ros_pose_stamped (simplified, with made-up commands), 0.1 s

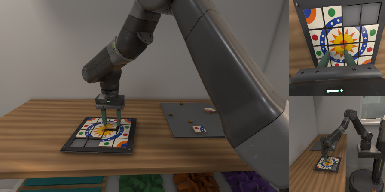R 534 368 44, 0 0 -100, 8 100 0, 47. Base. Camera -71 276 387, 94 -7 -34, -6 -100 3
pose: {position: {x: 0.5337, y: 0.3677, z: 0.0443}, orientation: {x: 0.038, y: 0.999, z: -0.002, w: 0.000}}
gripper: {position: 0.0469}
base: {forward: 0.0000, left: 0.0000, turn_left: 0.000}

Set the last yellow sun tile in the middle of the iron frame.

pose: {position: {x: 0.5338, y: 0.3671, z: 0.0389}, orientation: {x: 0.037, y: 0.999, z: -0.002, w: 0.000}}
gripper: {position: 0.0379}
base: {forward: 0.0000, left: 0.0001, turn_left: 0.000}
